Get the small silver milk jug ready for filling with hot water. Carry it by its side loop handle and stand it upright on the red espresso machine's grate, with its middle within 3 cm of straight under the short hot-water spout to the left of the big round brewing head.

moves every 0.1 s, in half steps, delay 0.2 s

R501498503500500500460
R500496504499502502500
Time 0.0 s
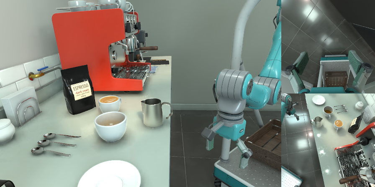C521 R557600368500600500441500580096

R498492510498504506500
R495486517497510512500
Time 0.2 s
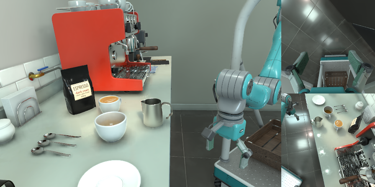C521 R557600369500600500441500581096

R492480527495516517500
R491472535496518522500
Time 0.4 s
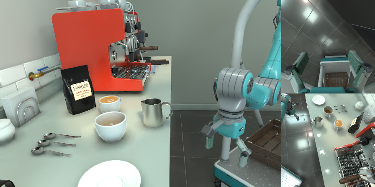C521 R556599370495600499444498583088

R490470541494520526500
R490468541493522528500
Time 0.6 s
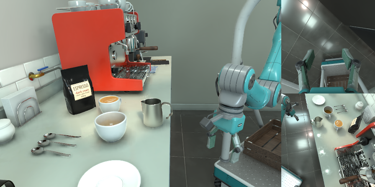C521 R555596374487599497450496587056

R492466542493524528500
R494464543493524528500
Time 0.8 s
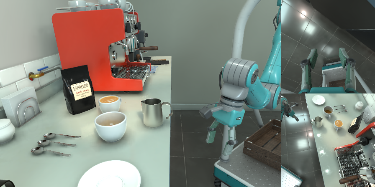C521 R554593379476597496458493591056

R495464545493524528500
R493464545495522528500
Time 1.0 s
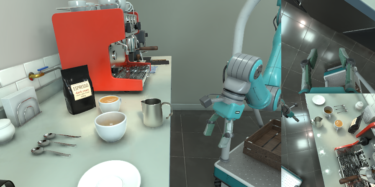C521 R553589383466594496468492594056

R489464545495522528500
R485468548493524528500
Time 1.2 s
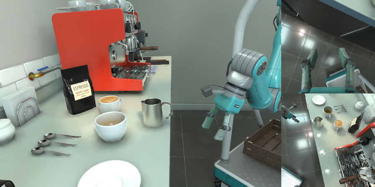C521 R552585388456590497477492597056

R481468548493524528500
R475470548493522528500
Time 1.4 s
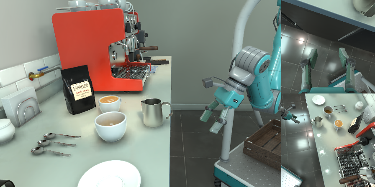C521 R551582393446584499487492599056

R468474550493522528500
R464478548494522526500
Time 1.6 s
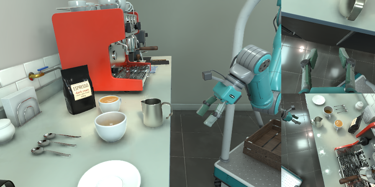C521 R548579399438578502496494600056

R461484545495522524500
R465490536496516520500
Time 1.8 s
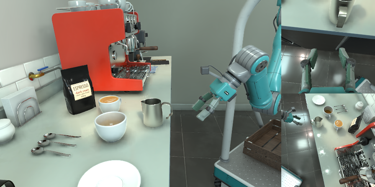C521 R543576404431572506505497600056

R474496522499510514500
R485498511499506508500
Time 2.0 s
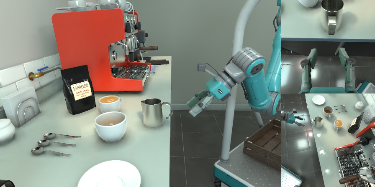C521 R539576408426567509512499599056

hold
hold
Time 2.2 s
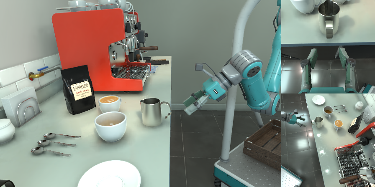C521 R537576409424564511514500599056

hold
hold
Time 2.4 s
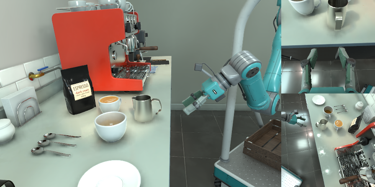C521 R537576409424564511514500599056

hold
R501496503
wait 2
R501496503500500500484
R495498507
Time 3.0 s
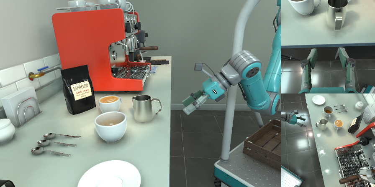C521 R537575409424564511514500599056

R484502513
R467506524
R453508533
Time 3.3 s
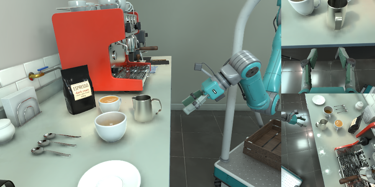C521 R536576410424564511514500599051

R438510538
R430512541
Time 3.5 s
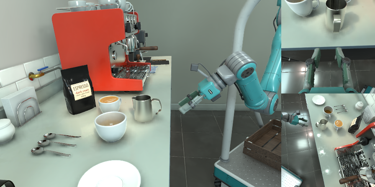C521 R531577413424564511514500599040

R439512536
R451510526
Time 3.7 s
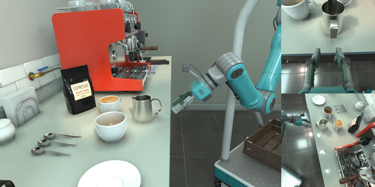C521 R524578417424564511515500599040

R466506515
R480502507
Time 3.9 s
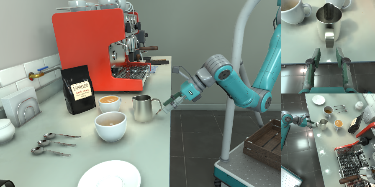C521 R517580421424564511514500599040

R492500503
hold
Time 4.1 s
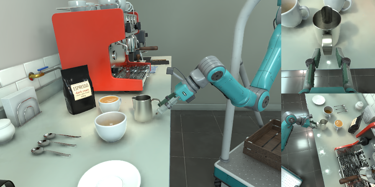C521 R514581422424564511514500599040

R502498501
R502498501500498500460
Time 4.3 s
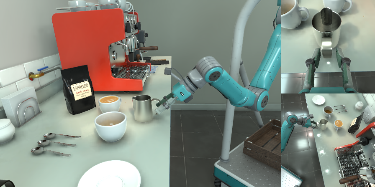C521 R513581422424564511514500599040

hold
hold
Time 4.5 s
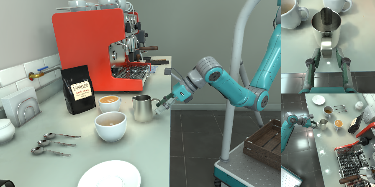C521 R513581422424564511514500599040

R502496501
hold
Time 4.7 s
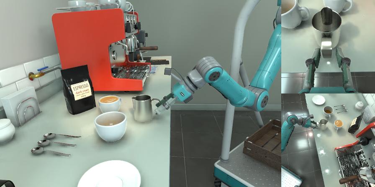C521 R513581422424564511514500599040

hold
hold
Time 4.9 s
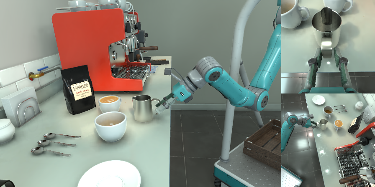C521 R513581422424564511514500599019

hold
R501490503
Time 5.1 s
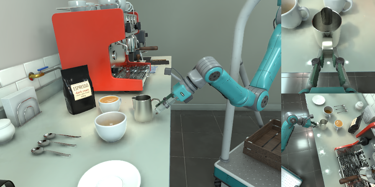C521 R513581422424564511514500599018

R501478503
R502454501
R504428500
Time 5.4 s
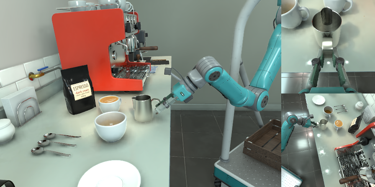C521 R513580422424564511514500599019

R506410500
R508408501
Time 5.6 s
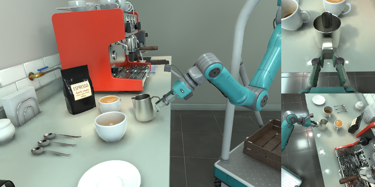C521 R513574422424564511514500599019

R509422499
R509446499
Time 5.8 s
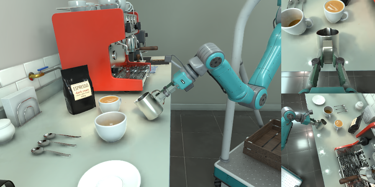C521 R514564422424564510513500599019

R506470500
R504486501
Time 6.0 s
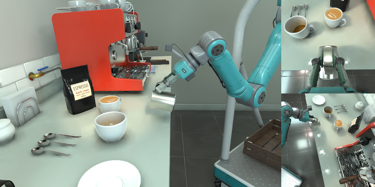C521 R514557422424564511514500599019

hold
hold
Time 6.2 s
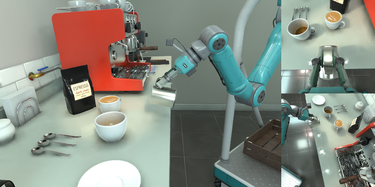C521 R515554422424564511514500599018

R497498501499500502500
R493500502500500506500
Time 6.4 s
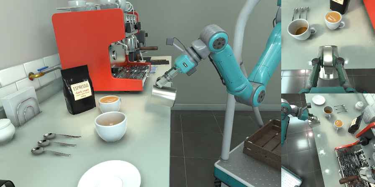C521 R515554422424564511514500599018

R488502504501500513500
R481504505503500520500
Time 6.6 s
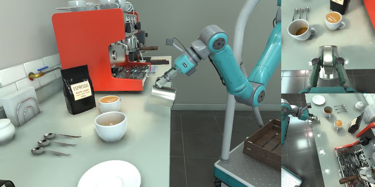C521 R514555422423563511514500599018

R474508507504502527500
R469512507504502534500
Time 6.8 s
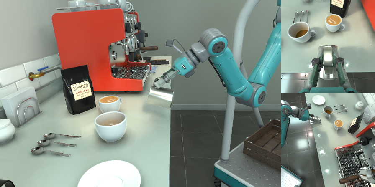C521 R512556422418557511514500599018

R470514505505500536500
R472516506506500535500
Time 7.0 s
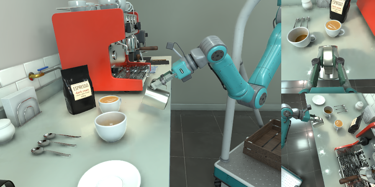C521 R508557423412546513515500599018

R474518507506500535500
R476520506504500534500
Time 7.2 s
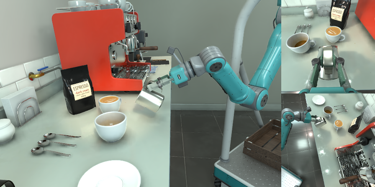C521 R504559423407534514515500599018

R483520504503500531500
R488516502503500525500
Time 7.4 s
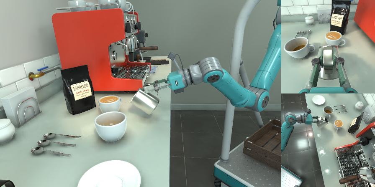C521 R501562424403522514515500599018

R493510502502498516500
R497504501503498510500
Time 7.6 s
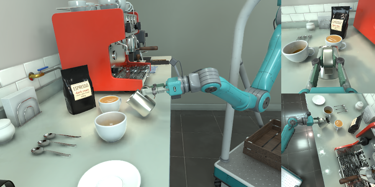C521 R500564424402512515515501599018

hold
R502498501
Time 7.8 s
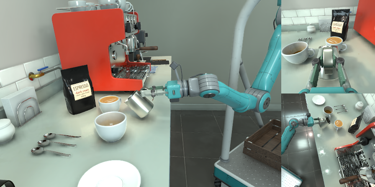C521 R499565424401508514514500599018

hold
hold
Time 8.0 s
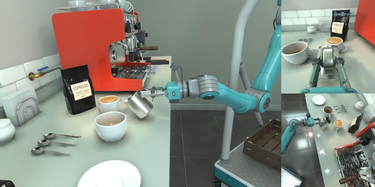C521 R499565424401508514514500599018

R506502500
R513506501
R524512499498502499500
R533514498498502495500
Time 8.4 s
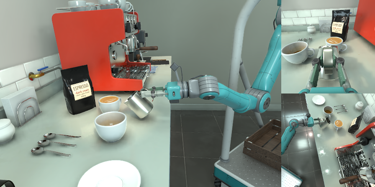C521 R500566424401508514514500599018

R538516496498500484500
R540518496497500475500
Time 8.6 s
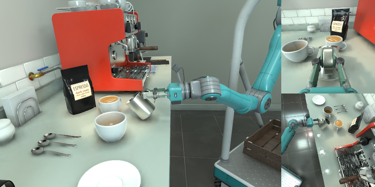C521 R503567424401509515515501599018

R538516496495500470500
R534516496495500468500
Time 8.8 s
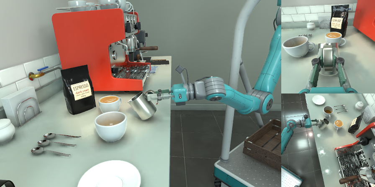C521 R507570423402516514514500599018

R531514497495500468500
R529514496495500468500
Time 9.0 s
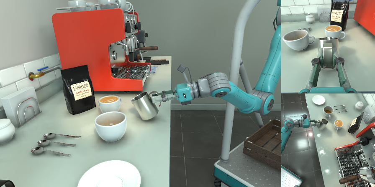C521 R511572423405527514514501599019

R529518496496502466500
R529520496495502468500
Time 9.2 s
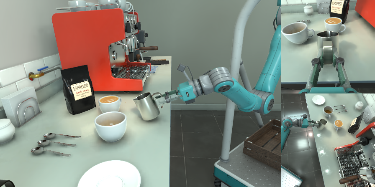C521 R515574422409539513514500599019

R527520496496500473500
R522518498496500477500
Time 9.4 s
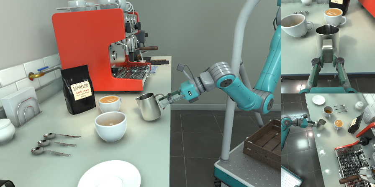C521 R518576422415550513515500599018

R515514500496500483500
R511510500498500488500
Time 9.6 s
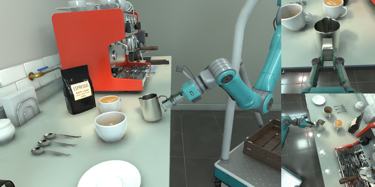C521 R521579421420558512515500599018

R506506500
R504500501
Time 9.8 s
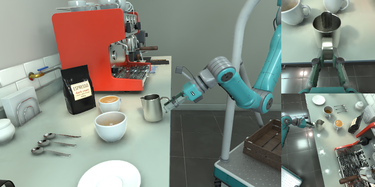C521 R522580421423563511515500599018

hold
hold
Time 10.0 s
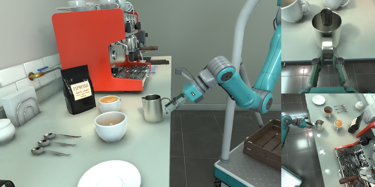C521 R522581421424564512515500599018

R502488501
R502478501
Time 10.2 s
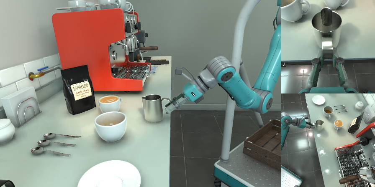C521 R522581421424564511515500599018

R500460500
R499444502
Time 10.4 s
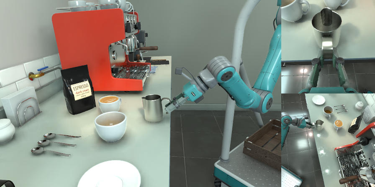C521 R523580421424564512515500599018

R501428503501500503500
R502418501500498504500
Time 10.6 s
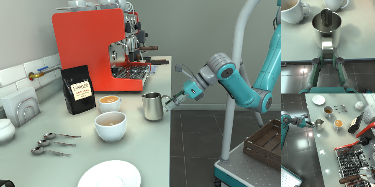C521 R522575421424564511515500599018

R502424501
R502436501501500503500
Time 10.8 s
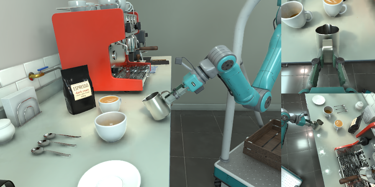C521 R522567421423563511515500599018

R501456503501500503500
R502472501
